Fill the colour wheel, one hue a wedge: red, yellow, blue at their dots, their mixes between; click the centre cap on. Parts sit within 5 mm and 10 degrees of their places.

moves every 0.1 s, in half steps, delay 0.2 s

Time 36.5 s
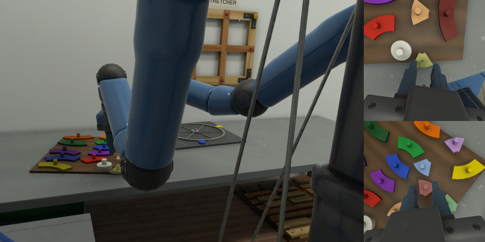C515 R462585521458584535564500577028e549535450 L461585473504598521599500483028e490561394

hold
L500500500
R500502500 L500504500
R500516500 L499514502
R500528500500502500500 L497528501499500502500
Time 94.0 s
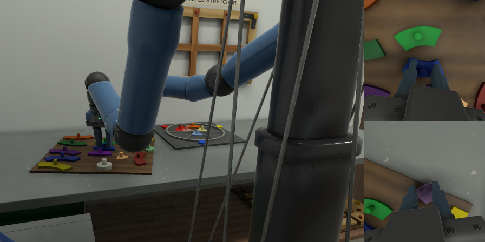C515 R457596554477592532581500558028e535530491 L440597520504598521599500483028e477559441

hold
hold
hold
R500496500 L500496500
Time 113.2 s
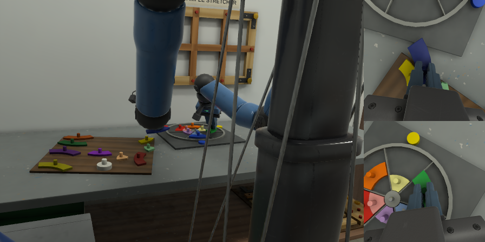C515 R541590573524583550590500457010e573558480 L488585545518598510546500411010e487550462

R501500498 L541498526500536500500
L539498525500538500500
L537498524500538500500
L532500521502536501500
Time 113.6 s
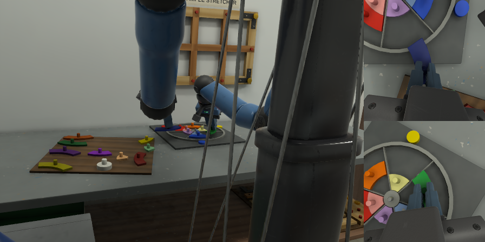C515 R541591573524583550591500458010e573558479 L498585552521598503515500401010e490544472

L524500514503530499500
L516498509501524498500
L507498504500514500500
hold
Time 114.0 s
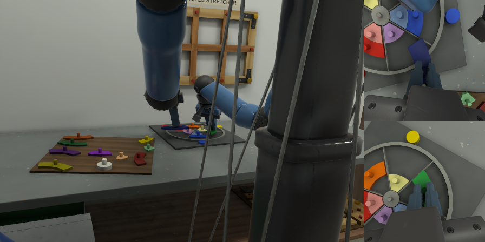C515 R541591573524583550591500458010e573558479 L503585555521598499493501400010e492540476

hold
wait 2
R498500499
R497502498
R498506496500498500500
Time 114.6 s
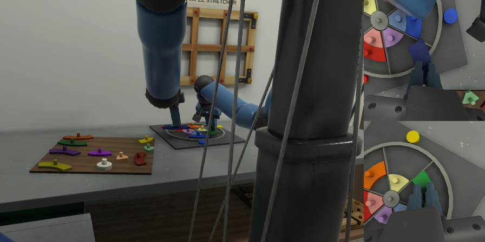C515 R541591573524583550591500458010e573558479 L504585555521598498489501401010e492539477

R499508497
R499510497
R498508499
R497506501
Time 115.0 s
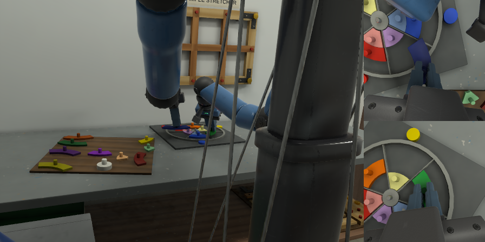C515 R541593572523583551591500458010e573558479 L504585555521598498489501401010e492539477

R496504502
hold
R497500501502500501511
hold
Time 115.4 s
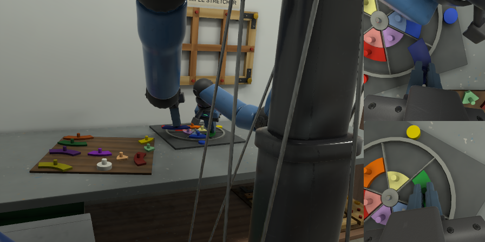C515 R540594573523583551591500458010e573558479 L504585555521598498489501401010e492539477

hold
hold
hold
hold
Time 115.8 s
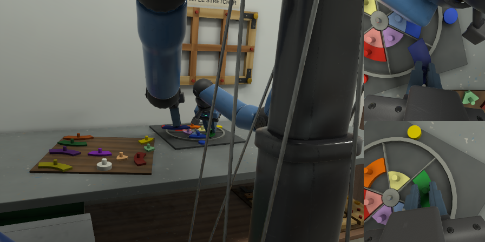C515 R540594573523583551591501459021e573558479 L504585555521598498489501401010e492539477

R501498498
R501486498
R500474500
R500464500
R501462498
R503468490
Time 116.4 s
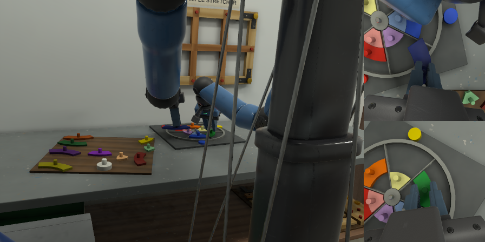C515 R540591573523583551591501459021e573558479 L504585555521598498489501401010e492539477

R509476477498500499507
R516488456
R521496440 L504498498
R528500428 L515498497
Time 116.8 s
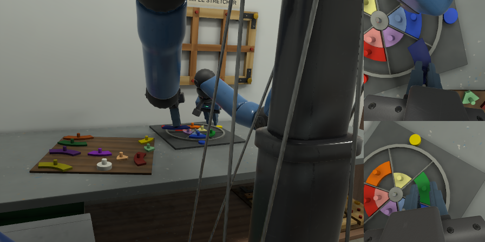C515 R541585570523583551591500459021e573558479 L504585555521598498489501401010e492539477

R530500420 L530500496
R531500419 L551500495
R530500420 L569498493
R526500427 L577498494
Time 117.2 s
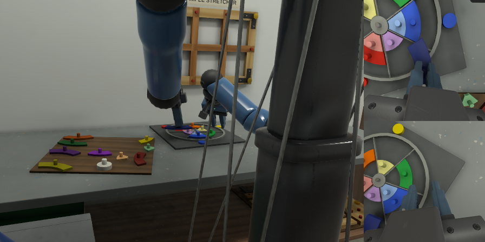C515 R547584553523583551591500459028e583564464 L508585555521598498489501401010e495539476

R524500435 L576502493498500499500
R519500451 L559508495
R511500469 L539516497500500500500
R504500486 L519522499
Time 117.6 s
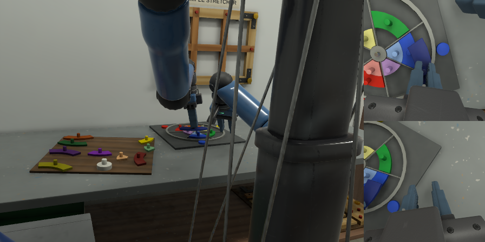C515 R553584537523583551591500459028e591566453 L524586553521598498489500401010e502539476

L504526500
L497524501
L498518499
L500508500
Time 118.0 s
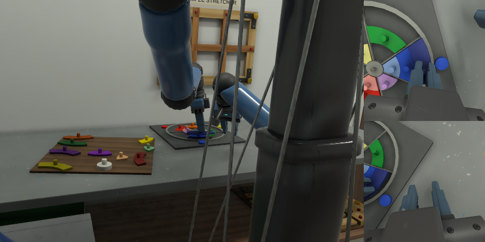C515 R553584535523583551591500459028e592566452 L528590553521598498489500401010e503539476

hold
L500498500
hold
R500500500
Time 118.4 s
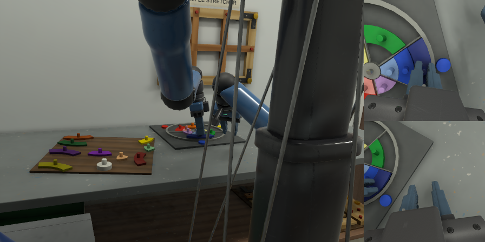C515 R553584535523583551591500459028e592566452 L528592553521598498489500401010e503539476

hold
L500500500
L499502502
L499504502
L499506502
L500510500
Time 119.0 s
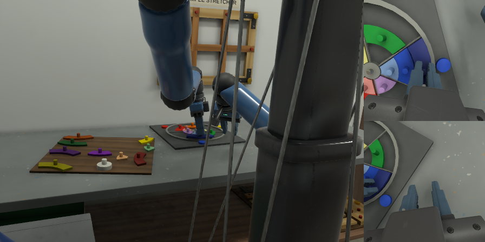C515 R553584535523583551591500459028e592566452 L528593553521598498489500401010e503539476

L498510499
L499510497
L500506500
L500502500500500500511
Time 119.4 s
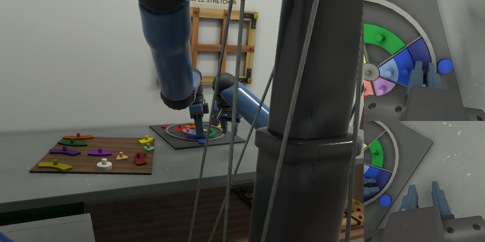C515 R553584535523583551591500459028e592566452 L528595554521598498489500401010e503539476

hold
hold
hold
hold
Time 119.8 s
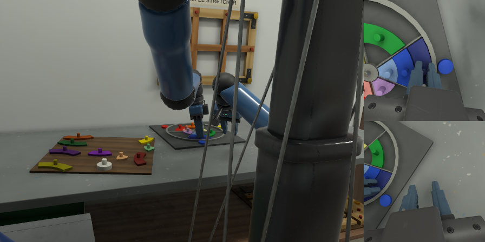C515 R553584535523583551591500459028e592566452 L528595554521598498489500401012e503539476

hold
L500492500
L502480501
L502468501
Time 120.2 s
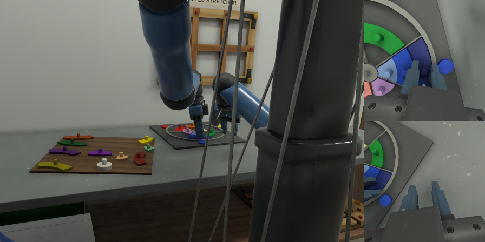C515 R553584535523583551591500459028e592566452 L528596553521598498489500401021e503539476

L501460498
L495462497500496500500
L484472491500486500500
L469484482500478500507
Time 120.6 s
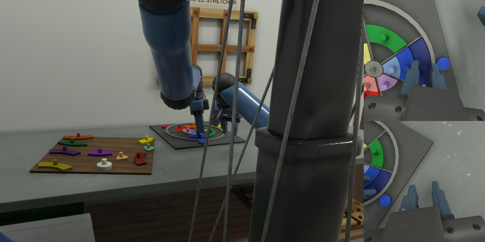C515 R553584535523583551591500459028e592566452 L528589554521598498489500401021e503539476

L451492474498470499500
L436498467498466499500
L428500461500464500500
L425502459499464502500
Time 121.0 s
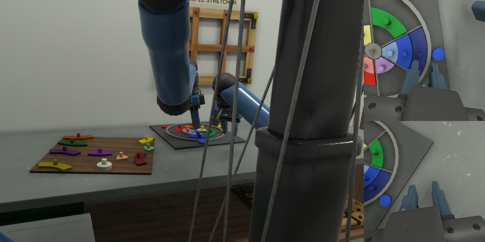C515 R554584535523583551591500459028e592566452 L521585550521598501505500400025e500543472

L425500459499466502500
R493500500499500502500 L425500459500466500500
R480500502494500503500 L422500459500466500500
R460502505488500505500 L422500459498466499500
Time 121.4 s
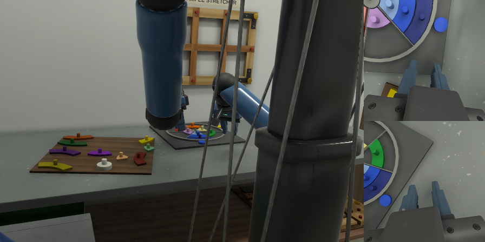C515 R553584535523583551591500459028e591566453 L503585540519598507535500406028e492553458

R438502508485500505500 L422502459498464499500
R420502511484500507500 L422502459499464502500
R407502513483500509500 L422500459499466502500
R402502513483500509500 L423500458500466500500
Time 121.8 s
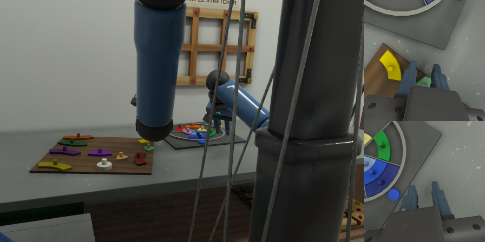C515 R545585536520587544591500458028e585565458 L488585532518598512556499417028e488557452

R401502512483500509500 L423500458500464500500
R401500512483500509500 L423500458499464502500
R402500513482500508500 L422500459499466502500
R402502513482500508500 L422500459500466500500
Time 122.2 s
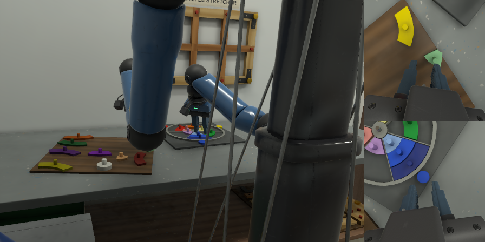C515 R524585539515593533591500458028e571560470 L470585523514598516576500435028e484560444

R402502513483500509500 L422498459500464500500
R401500512482500511500 L426500460499464502500
R400500514482500511500 L432500461499466502500
R407500513485500510500 L444500470500468500500
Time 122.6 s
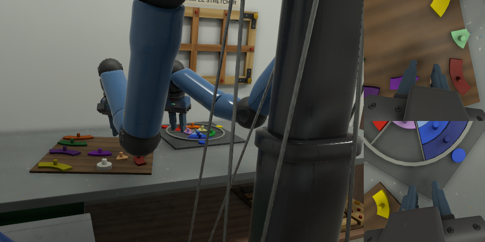C515 R502586542510597520591499458028e556551481 L453585514509598519591499458028e480561438

R414500513485500510500 L461500480500474500500
R429500510485498510500 L479500488499482502500
R450498506486498508500 L493498496
R475500504493500505500 L500498500
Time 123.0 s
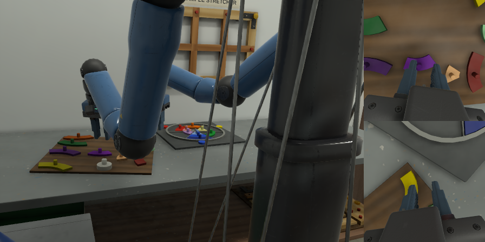C515 R480586544503600506591499458028e539533493 L440585507504598521598500482028e478562435

R490500501
R498500499499500502500
hold
hold
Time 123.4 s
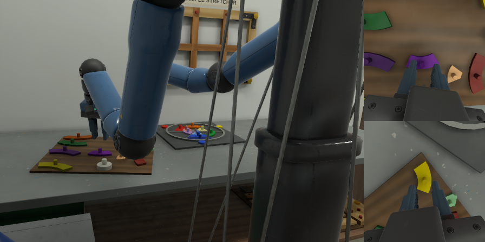C515 R475586545501600501591500458028e537528495 L440585507503598520599500484028e478562435

R502514501 L498514499
R502528501 L498530499
R500538500 L499540497501500498500
R500540500 L498540496
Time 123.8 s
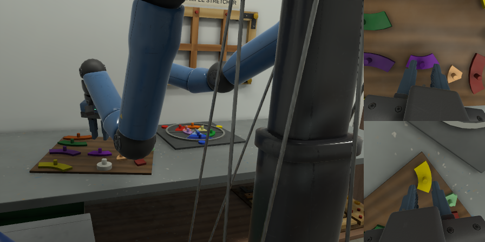C515 R475588545500600500591500458028e537529495 L440587507503598520599500484028e479562434

R501534498 L498534499500500500500
R501524498 L500526500
R500514500
R500504500 L501502498
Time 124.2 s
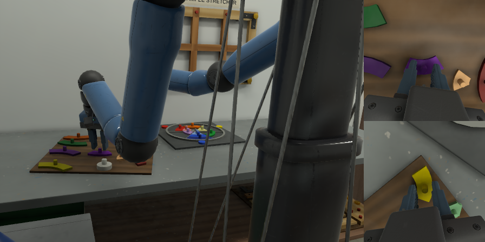C515 R475595545500600500591500458028e537528495 L439595506504598521599499484028e480563432

hold
R500498500502500501472 L500500500500500500472
hold
R501500498
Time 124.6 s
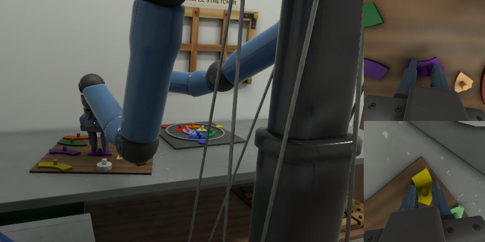C515 R475597545500600500591500458028e537528495 L439597506504598520599500484028e480563431

hold
hold
hold
R500498500 L500496500
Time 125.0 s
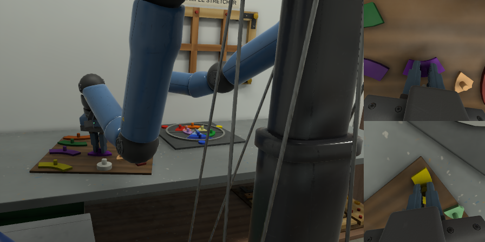C515 R475597545500600501591501458010e537529495 L439597507504598520599499484011e480563431

R500486500 L500484500
R500470500 L500470500
R500460500 L501460498
R502456501498498499500 L503458499500502500500
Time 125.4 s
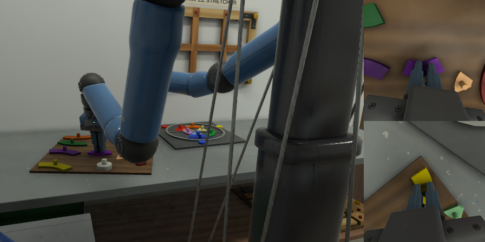C515 R475596545500600501591501458010e537529495 L439595507504598520599500484010e480563432

R512464507498490499500 L509464508500506500500
R523474516500480500500 L519474518500512500500
R541488529500472500500 L537486533500520500500
R558496543500466500500 L552496546500524500500
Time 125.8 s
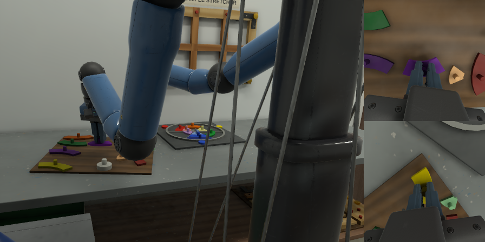C515 R476587546500600500592500461010e538529495 L440587507504598521598500482010e479562434

R571500553500462500500 L563500555500526500500
R577500554500462500500 L570500559500526500500
R579500555500462500500 L572498560501526498500
R578500557500462500500 L570498559501526498500
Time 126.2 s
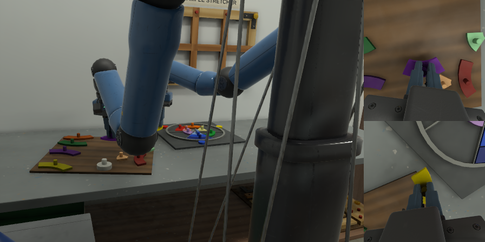C515 R487586554499600500599501485010e545533498 L450585516507598519594500465010e479560440

R579500555501462498500 L569498561500526500500
R578498557501462498500 L569500561500524500500
R578498557500462500500 L569500561501524498500
R580498558500462500500 L569498561501526498500
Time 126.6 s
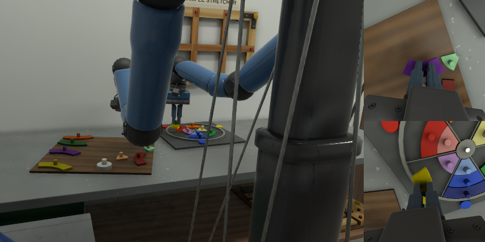C515 R507586568499600500598501518010e555536505 L468585531512598517584499445010e483556451

R581500556500462500500 L570498559500526500500
R579500555501462498500 L570498559502526501500
R572500551501462498500 L567498560503526499500
R562500545500464500500 L567498560501524498500
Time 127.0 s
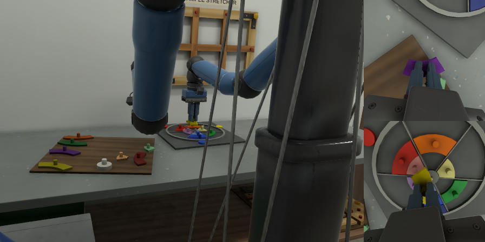C515 R524586581499600500589501545010e563534511 L483585545515598514571499430010e487550462

R545506533500468500500 L568498558500524500500
R529514521501476498500 L568498558500526500500
R515520511501488498500 L563498555502526501500
R505522503500496500500 L555500548503524499500
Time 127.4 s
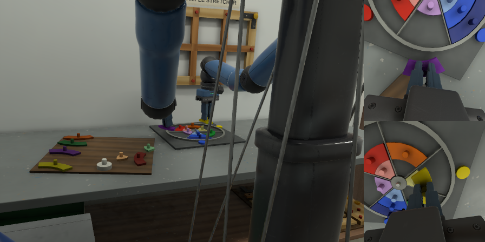C515 R536587589499600499575501566010e567530516 L498585558517598511557499418010e492541475

R501520498 L540506535501520498500
R499516497 L525514521500516500500
L513520510
R498502499 L503522502
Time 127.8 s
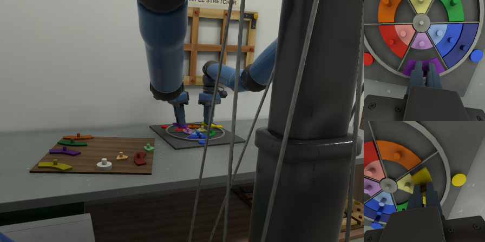C515 R538592590500600500573500569010e568530516 L509587567519598508542499409010e496531483

L498520499
L498516499
L500508500
hold
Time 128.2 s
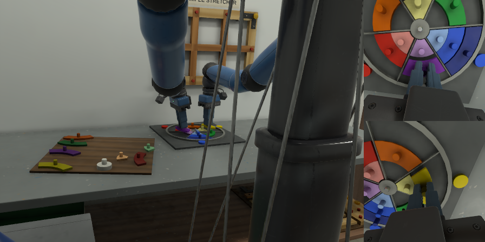C515 R538593590500600500573501569010e568530516 L510591568519598507540499408010e496531484

hold
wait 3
L498500499
hold
L498498499
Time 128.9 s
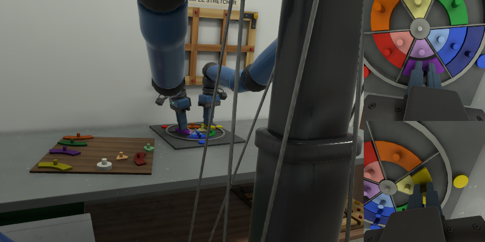C515 R537593590500600500573500569010e568530516 L510592568519598508540499408010e496531484

hold
hold
R498504499 L502506501
R497510501503502499500 L502512501503500499500
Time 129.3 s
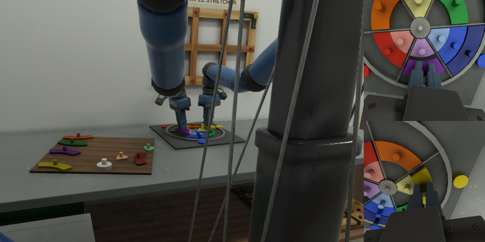C515 R538593590500600500573500569010e568530516 L510592568519598508540499408010e496531484

R497512501 L502512501
R498512499500500500500 L500512500
R499506497 L502508501
R498504496 L503504502
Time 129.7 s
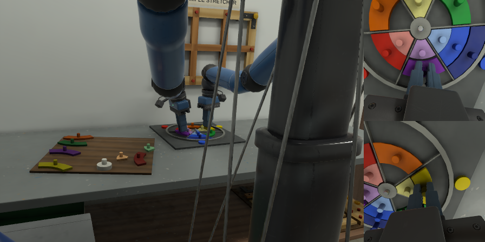C515 R537595590500600501573500568010e567530516 L510594568519598509540500408010e496531483

L503502502
R498500499500500500511 L503500502500500500511
L503500499
hold
